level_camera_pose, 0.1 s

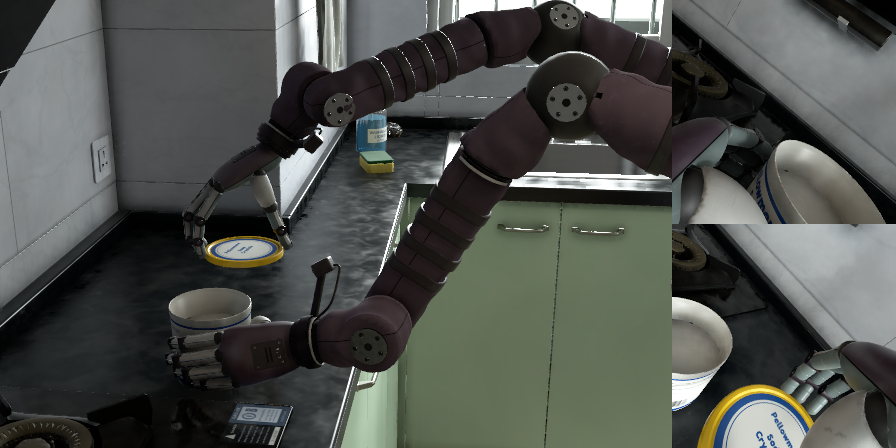R -141 474 1307, -2 100 -4, -97 -3 -25, 112, tips 15 -23 138, 21 104 141, 4 104 141, -12 98 136, -27 99 121. L -170 547 1154, -56 31 77, 81 1 58, 100, tips 15 19 139, 21 -96 141, 4 -96 141, -12 -94 137, -28 -93 121. Camera 611, 0 32 95, 100 1 0
R465618577498600496403497475112t500500500i500500500m500500500r500500500l500500500 L457637538444531577581501558100t500500500i500500500m500500500r500500500l500500500

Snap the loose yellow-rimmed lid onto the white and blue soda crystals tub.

R460616559498600495403497475097t500511504i500493501m500495500r500499500 L458637538445531577581500558085t500484504i500516500m500508500r500504500
